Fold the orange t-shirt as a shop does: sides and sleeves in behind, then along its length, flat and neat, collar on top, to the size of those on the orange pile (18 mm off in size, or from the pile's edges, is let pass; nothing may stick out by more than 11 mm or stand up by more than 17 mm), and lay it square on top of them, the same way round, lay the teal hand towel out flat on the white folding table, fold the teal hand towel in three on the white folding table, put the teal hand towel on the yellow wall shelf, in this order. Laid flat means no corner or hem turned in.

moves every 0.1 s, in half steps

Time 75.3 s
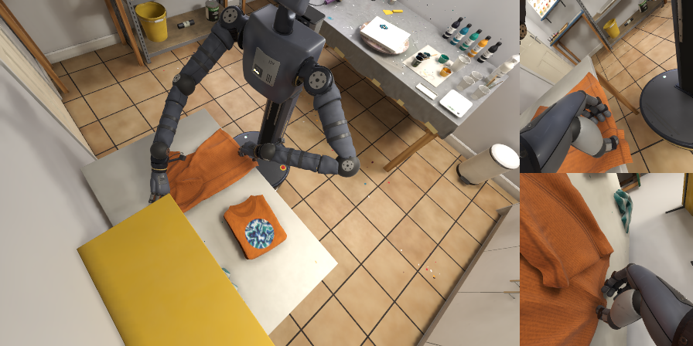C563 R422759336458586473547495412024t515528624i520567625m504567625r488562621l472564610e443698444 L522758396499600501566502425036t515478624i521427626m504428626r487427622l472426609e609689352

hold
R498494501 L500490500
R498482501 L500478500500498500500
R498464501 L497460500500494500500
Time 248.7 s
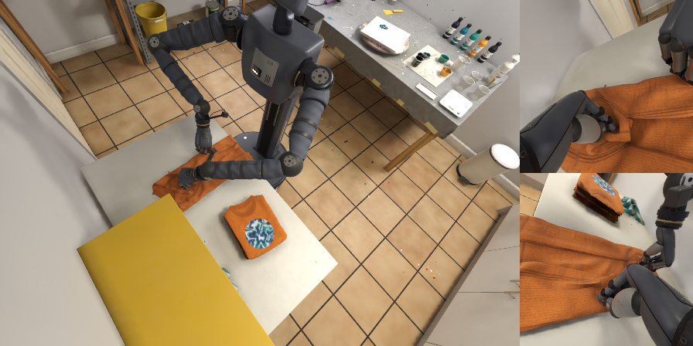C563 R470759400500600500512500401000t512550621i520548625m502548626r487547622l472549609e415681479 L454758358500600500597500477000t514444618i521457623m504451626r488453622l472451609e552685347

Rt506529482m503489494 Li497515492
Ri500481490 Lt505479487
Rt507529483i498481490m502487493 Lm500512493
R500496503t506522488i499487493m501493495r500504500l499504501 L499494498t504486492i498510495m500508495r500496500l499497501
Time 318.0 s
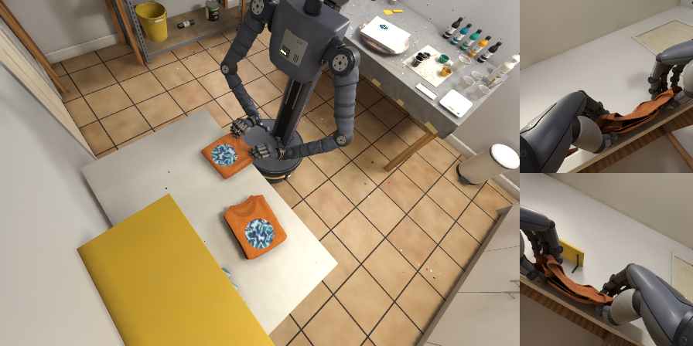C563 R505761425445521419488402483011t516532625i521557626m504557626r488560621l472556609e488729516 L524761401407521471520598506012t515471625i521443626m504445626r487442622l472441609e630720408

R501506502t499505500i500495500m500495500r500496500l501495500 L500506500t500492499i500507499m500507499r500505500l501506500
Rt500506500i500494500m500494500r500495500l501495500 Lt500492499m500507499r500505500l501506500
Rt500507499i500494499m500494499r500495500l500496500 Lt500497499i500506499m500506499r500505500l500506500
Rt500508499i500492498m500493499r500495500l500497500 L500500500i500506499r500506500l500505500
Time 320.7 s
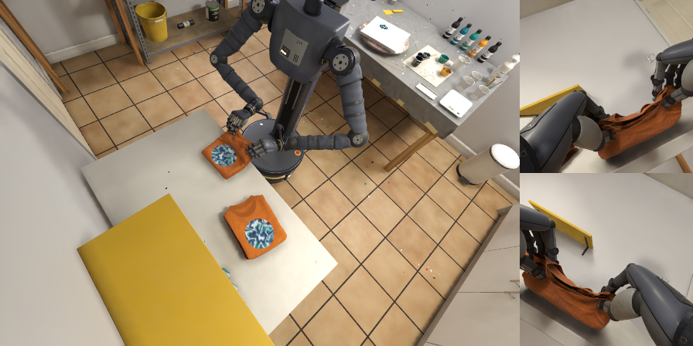C563 R499744420454553429465415460002t517537625i522553626m508553627r487547622l472549609e473720520 L519745396416550479543585530004t514468625i521449626m502451627r487453622l472451609e641708400

R479456479514500485500e474476491 L482458479514500485500
R479458479514500485500 L480458477514500485500
R477458477515500484500 L479460479517500486500
R477458477515500484500 L479460479517500486500
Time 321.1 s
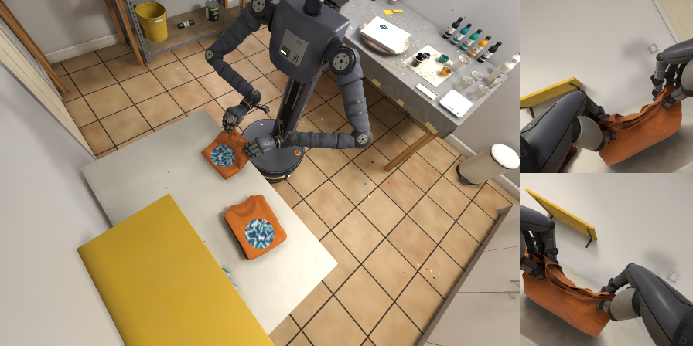C563 R495735416461566435456425451002t517537625i522553626m508553627r487547622l472549609e468715518 L515736392422561485552576539003t514468625i521449626m502451627r487453622l472451609e641703396

R477458477514500485500 L479462479514500485500
R477460477514500488500e479470482 L479462479514500485500
R476462479514500488500e479468479 L477464477514500485500
R475462477512500487500e480470480 L477464477514500488500
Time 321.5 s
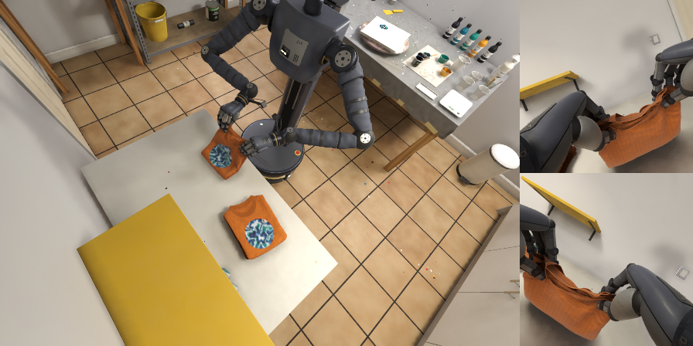C563 R490727411468576443449436443002t516537625i522553626m508553627r487547622l472549609e464709514 L510728387429570492560566546003t514468625i521449626m502451627r487453622l472451609e636694389

R473462475512500487500 L476466476514500488500
R473462475514500488500 L476466476512500487500
R475464474514500488500 L475464477514500485500t506456478
R476464476512500487500 L476464479515500487500
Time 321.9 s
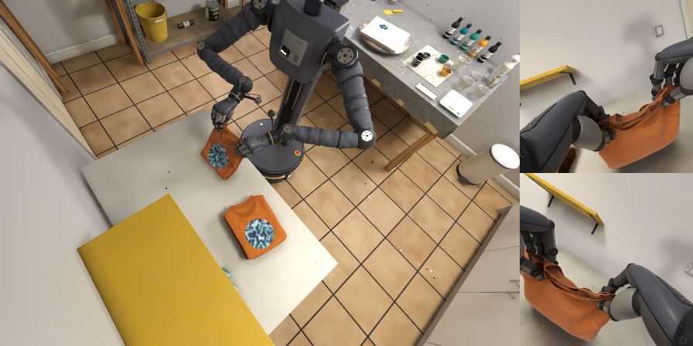C563 R484719406476584451443447438002t516537625i522553626m508553627r487547622l472549609e461703509 L505721382436577499566555551003t514468625i521449626m502451627r487453622l472451609e630684382

R477462477512500487500 L477464477514500488500
R477460480511500488500e487464476 L480464477512498487500e470436478
R480460480509500489500e487462476 L483460480511498488500
R481460482509500492500 L483458483509500489500
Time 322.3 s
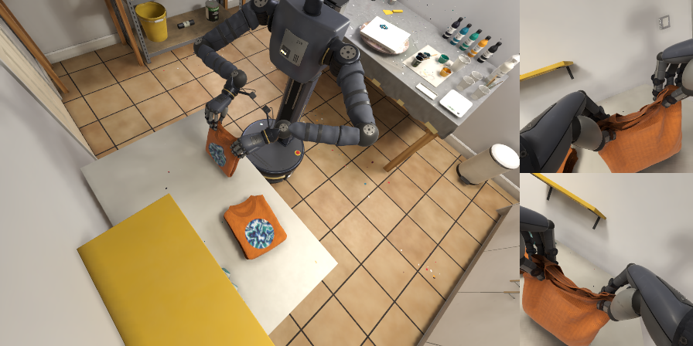C563 R480711401484589458438458434002t516537625i522553626m508553627r487547622l472549609e458695504 L500713378443582506570544556003t514468625i521449626m502451627r487453622l472451609e624671377

R484458485508500493500 L484460485508500493500
R484456485508500493500 L484458485506500495500
R485456486506500495500 L485458486506500495500
R485456486506500495500 L487456488505500493500
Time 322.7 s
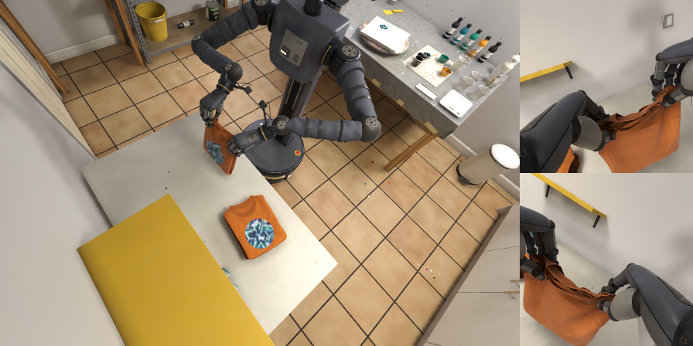C563 R476702398488592463436464432002t516537625i522553626m508553627r487547622l472549609e457689500 L497704375447584511572538558003t514468625i521449626m502451627r487453622l472451609e620662376

R487456488505500493500 L489456488506500492500
R487452488505500493500e498486489 L488454486506500495500e483446499
R489456488505500496500e497468481 L489456491506500495500e484452500
R492462491505500496500e494462484 L491462492505500496500e489462502
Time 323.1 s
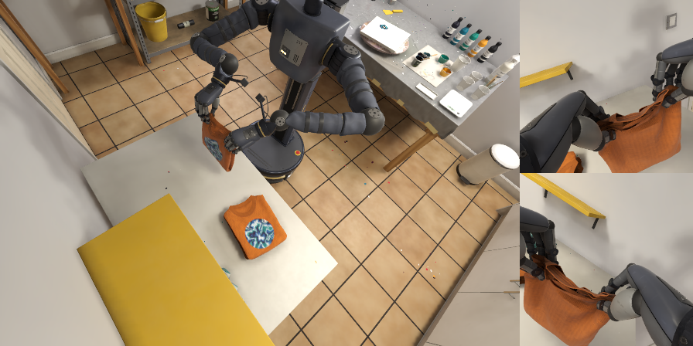C563 R474693396493594466435469430002t516537625i522553626m508553627r487547622l472549609e456684496 L495696372451586514573533559003t514468625i521449626m502451627r487453622l472451609e616651375

R493472495503500497500 L495472494505500496500e493478501
R497482497502500499500 L497482497e496484501
R499490498 L499492498
hold
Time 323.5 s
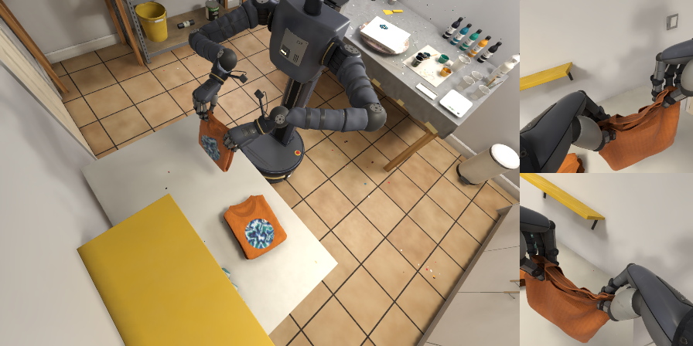C563 R473688395494594468435472430002t516537625i522553626m508553627r487547622l472549609e456680494 L494691371453587516574530560003t514468625i521449626m502451627r487453622l472451609e615648376

hold
hold
R500500500
hold
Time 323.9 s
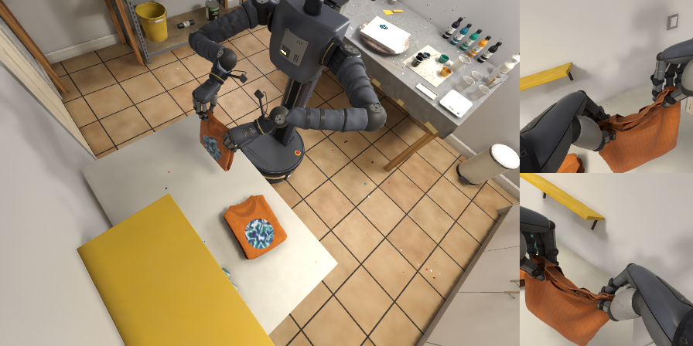C563 R473688395494594468435472430002t516537625i522553626m508553627r487547622l472549609e456680494 L494691371452587516574530560003t514468625i521449626m502451627r487453622l472451609e615647376

R500500500502500499500
hold
hold
hold
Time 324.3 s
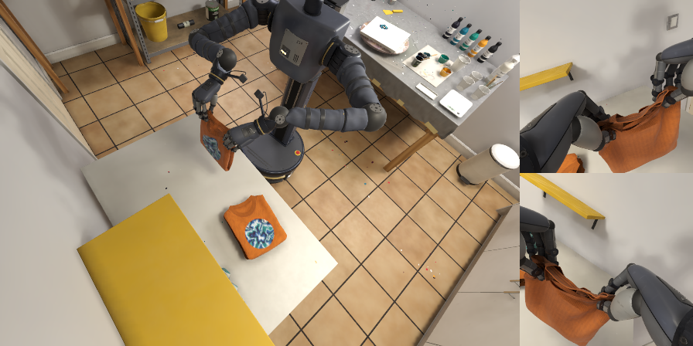C563 R473688394494595468434472430002t516537625i522553626m508553627r487547622l472549609e456680494 L494691371452587516574530560003t514468625i521449626m502451627r487453622l472451609e615648375

hold
hold
hold
hold
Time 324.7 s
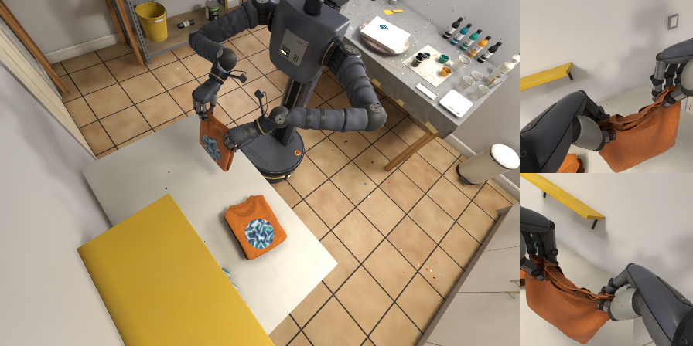C563 R473688394494595468435472430002t516537625i522553626m508553627r487547622l472549609e456680494 L494691371452587516574530560003t514468625i521449626m502451627r487453622l472451609e615648376

hold
B504500505
B512500517
B522501531
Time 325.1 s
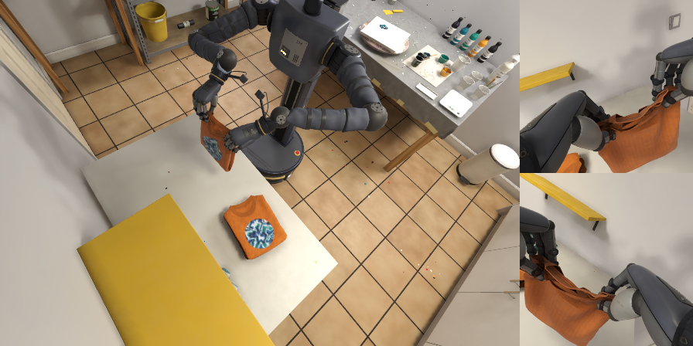C563 R474687392495594468436472428002t516537625i522553626m508553627r487547622l472549609e455680490 L495690369452587514573530562003t514468625i521449626m502451627r487453622l472451609e616648375

L499504493 B531501544
R501504492 L503504490 B539502554
R502502493 B546503563
B550503569
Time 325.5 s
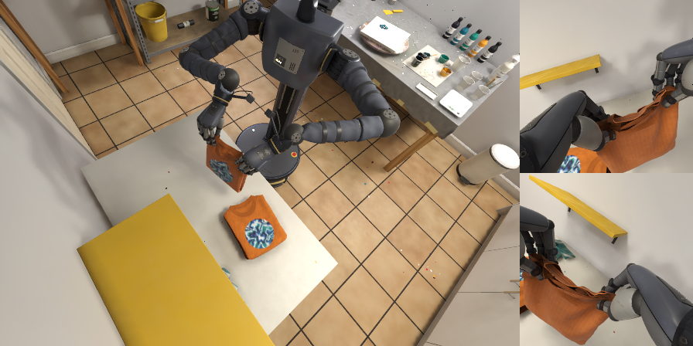C563 R484688362500595468448472419002t517537625i522553626m508553627r487547622l472549609e450680457 L509690343451587507562530573003t514468625i521449626m502451627r487453622l472451609e628647369

B553503571
B553504573
B552504572
B548503566
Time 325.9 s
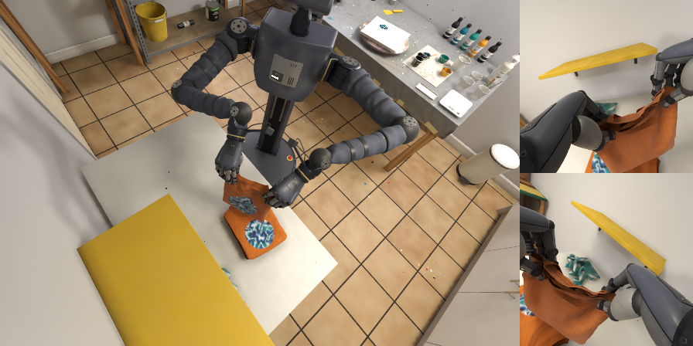C563 R502688330507595468465473410002t517537625i522553626m508553627r487547622l472549609e451680410 L530691316450587497547530583003t514468625i521449626m502451627r487453622l472451609e644647365

L503498503 B543503558
B537502550
B529501538
R497498505 L497498505 B519501525
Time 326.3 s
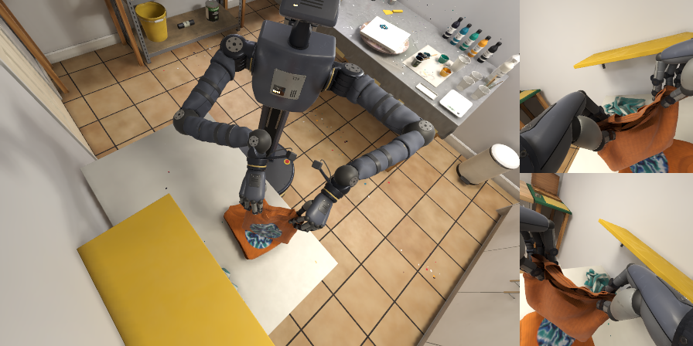C563 R524688305512595470481473406001t517537625i522553626m508553627r487547622l472549609e458680379 L553691296451587489532530590003t513468625i521449626m502451627r487453622l472451609e655647363

B509501514
R495496509 L495494507
hold
hold
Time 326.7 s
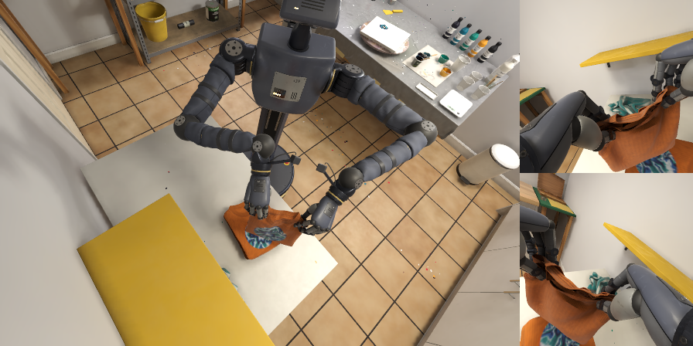C563 R528688301513595470484472405001t517537625i522553626m508553627r487547622l472549609e459680374 L557691293452587487529530591003t513468625i521449626m502451627r487452622l472451609e657647363

hold
R501502496
hold
hold
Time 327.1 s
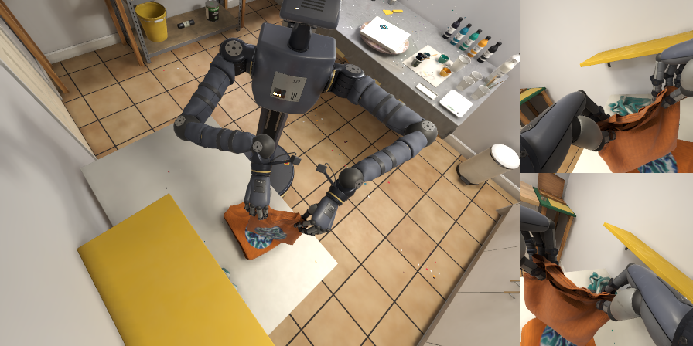C563 R528688300513595470484473405001t517537625i522553626m508553627r487547622l472549609e459680374 L558691293452587487529530591003t513468625i521449626m502451627r487452622l472451609e657647363

hold
hold
hold
hold
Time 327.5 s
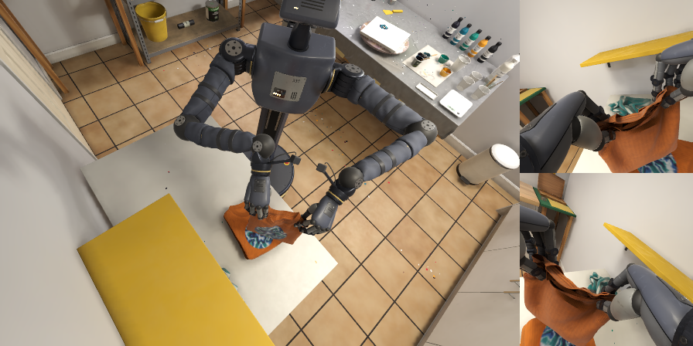C563 R528688301513595470484472405001t517537625i522553626m508553627r487547622l472549609e459680374 L558690293452587487529530591003t513468625i521449626m502451627r487452622l472451609e657647363

hold
R500500498500498500500 L500500502500498500500
R499500496500496500500 L500500500500496500500
R499500490500490500500 L498502500500490500500
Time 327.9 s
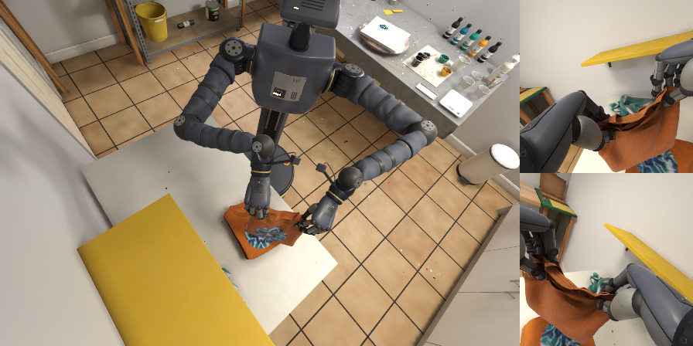C563 R528688300513595471485472405001t517537625i522553626m508553627r487547622l472549609e459680374 L558691293452587486528530591003t513468625i521449626m502451627r487452622l472451609e657648363

R500502484500486500500 L498502500500486500500
R500502482500484500500 L498502500500484500500
R501502480500482500500 L498502500500482500500
R501502478500480498500 L498502500500480500500
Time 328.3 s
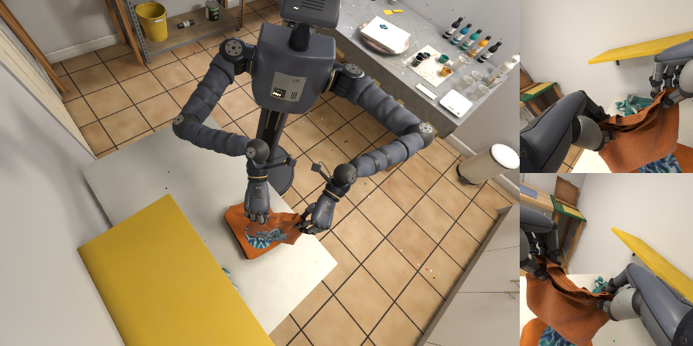C563 R528689297516595472495473404001t517537625i522553626m508553627r487547622l472549609e458680375 L558691292453587481518530594003t513468625i521449626m502451627r487452622l472451609e656650362

R501502478500480498500 L498502500500480500500
R501502480500480500500 L498500500500480500500
R501502480498480500500 L498502502500480500500
R501502478498480500500 L498504500500480500500
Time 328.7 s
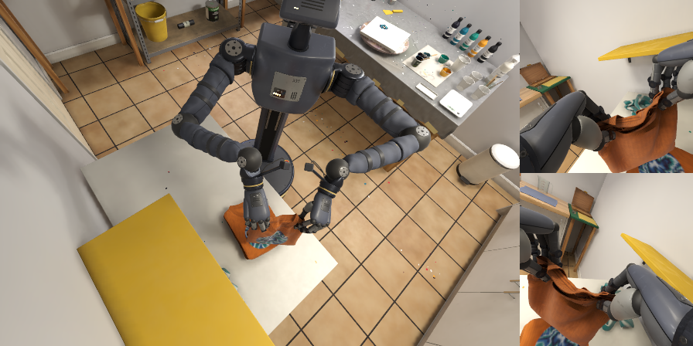C563 R528689292520595475510473404001t517537625i522553626m508553627r487547622l472549609e457679375 L557691292457587475504530595003t513468625i521449626m502451627r487452622l472451609e653652360

R501502478500480500500 L498504500500480500500e482498488
R501500478500480500500 L498502500500482500500
R501502478500482498500 L498502500500482500500
R501502480500482498500 L498502500502480500500
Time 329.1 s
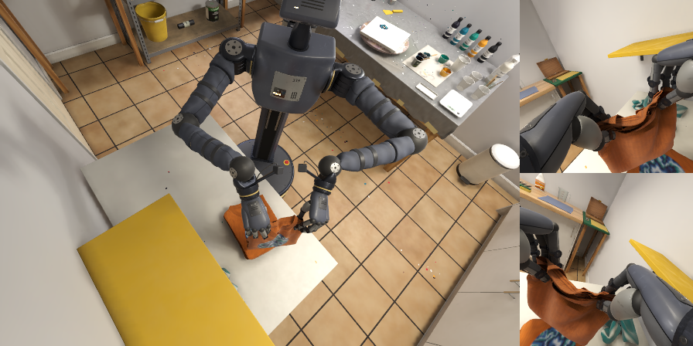C563 R529690287524595478525472407001t517537625i522553626m508552627r487547622l472549609e458678374 L557692292461586468488530595003t513468625i521449626m502451627r487452622l472451609e650652358

R501502480500480500500 L498502500502480500500
R501502478500480500500 L498504500500480498500
R501502478500480500500 L498504498500480498500
R501502478500480500500 L498504498500480500500
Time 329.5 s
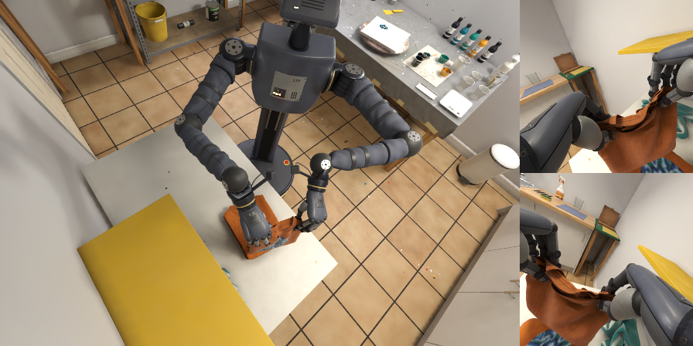C563 R529690282527595482539473412001t517537625i522553627m508552627r487547622l472549609e461677373 L557693292467587463474530592003t513468625i521449626m502451627r487452622l472451609e644653355

R501502478498482500500 L498502500500480500500
R501502480498484500500 L498502500500482500500e476496489
R500502484500486500500 L498500500500486500500
R501502490500488500500 L500500500500490500500
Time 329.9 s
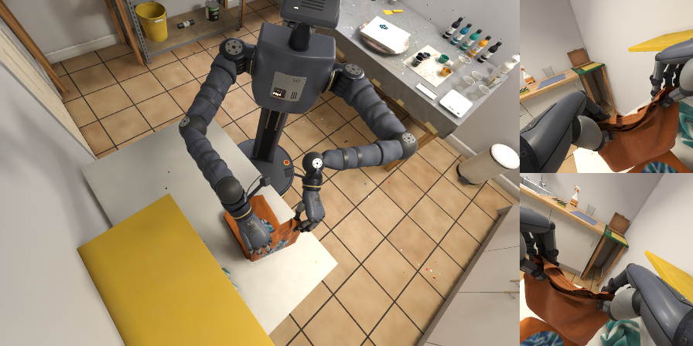C563 R529691277529595486550472418001t518537625i522553627m508552627r487547622l472549609e465676370 L557694291472587459462530588003t513468625i521449626m502451627r487452622l472451609e639653352

R501500494 L500500500500494500500
R502500498500498500500 L500502500500496500500
L500500502
hold
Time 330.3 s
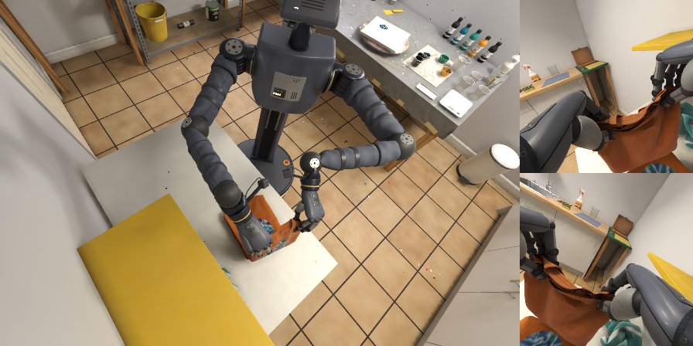C563 R530691277530595487552472419001t518537625i522553627m508552627r487547622l472549609e467675370 L557694291473587458459530586003t513468625i521449626m502451627r487452622l472451609e638653352

hold
hold
hold
hold
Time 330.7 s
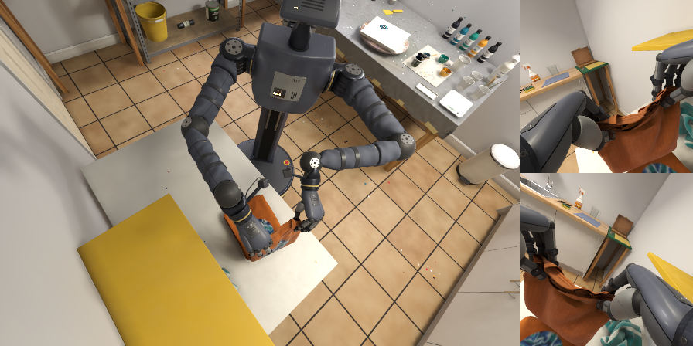C563 R530691277530595486552472419001t518537625i522553627m508552627r487547622l472549609e466675370 L557694291473587458459530587003t513468625i521449626m502451627r487452622l472451609e638653352

hold
hold
hold
hold
L500500500
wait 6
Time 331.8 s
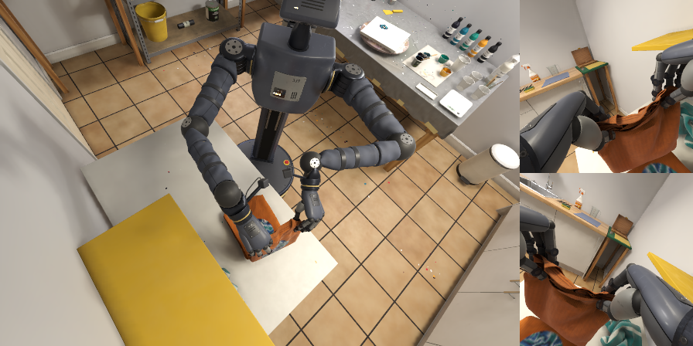C563 R530691277530595486552472419001t518537625i522553627m508552627r487547622l472549609e466675370 L557694291473587458459530587003t513468625i521449626m502451627r487452622l472451609e638653352

R502500498500498500500 L502502500
R503504495 L502506498
R507512493500498500500 L505512495500498500500
R507518489500496500500 L505518493500496500500
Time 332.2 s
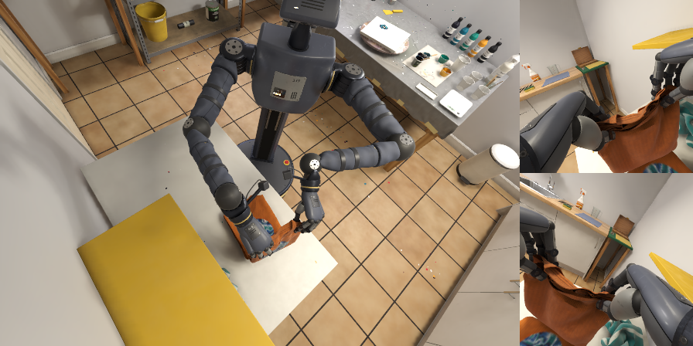C563 R531693275530594487553472420001t518537625i522553627m508552627r487547622l472549609e468675369 L558696291474587458459530586003t513468625i521449626m502451627r487452622l472451609e638654352

R507524489500494500500 L505522493500494500500
R507528491 L503526495500494500500
R503532495500498500500 L502530498e494512497
R500530500 L500530502e495508497
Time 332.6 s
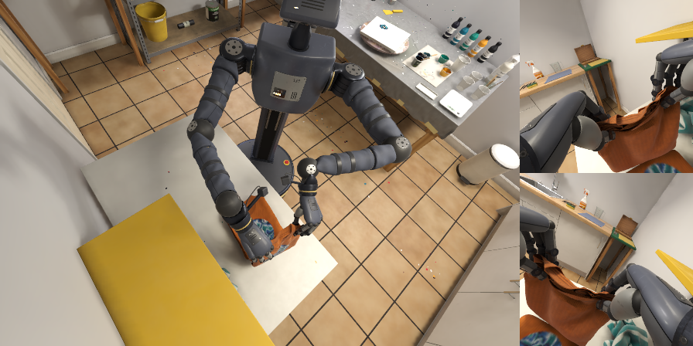C563 R532699274530594488555472422001t518537625i522553627m508552626r487547622l472549609e471677368 L558702289475587457456530585003t513468625i521449626m502451627r487452622l472451609e637657351

R497524506498498500500 L497524506
R494516513496498499500 L493516511498500498500
R487510520495500497500e466516517 L487510520495498497500
R481506527495500497500 L482506529494498497500
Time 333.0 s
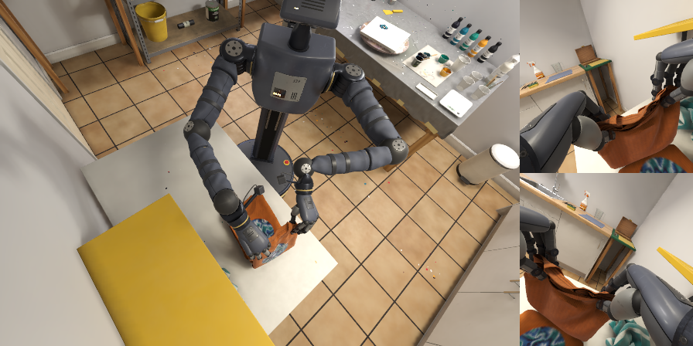C563 R530703277532594485555469423001t518537625i522553627m508552627r487547622l472549609e467681371 L556705293477586455456532584003t513468625i521449626m502451627r487452622l472451609e635658351

R478506533495500497500 L480504531494500497500
R480506533493500495500 L480506531493500495500
R482508529493500495500 L484508528493500495500
R483510526493500495500 L483510526493500495500
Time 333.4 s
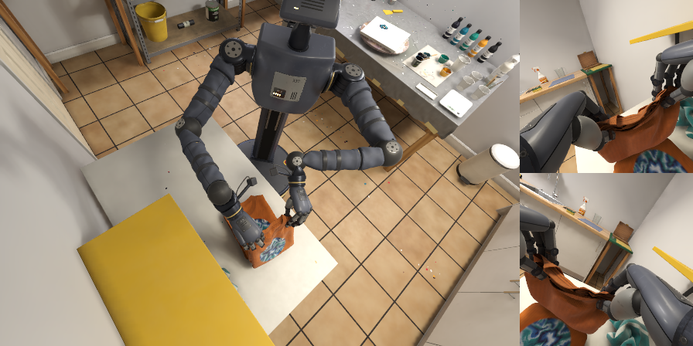C563 R526704283535592481554463424001t518537625i522553627m508552627r487547622l472549609e458687377 L553707299479584450458538582003t513467625i521449626m502451627r487452622l472451609e631660350

R483514524493500495500 L485514524493500495500
R485516524493500495500 L485516522493500495500
R485518524491500495500 L485516522491502495500e479506495
R485518524491500495500 L485518522491502495500
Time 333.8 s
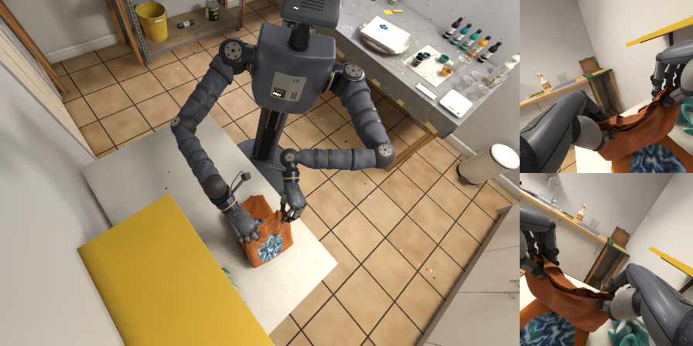C563 R522708288538589475552457427001t518537625i522553627m508552627r487547622l472549609e452692384 L549710303482582445460545580003t513467625i521448626m502450627r487452622l472451609e626662348

R485518524493500495500 L485518522493500495500
R485518522493500495500 L487518522493500495500
R485520522493500495500 L487518522493500495500
R487520522493500495500 L487520520494500497500
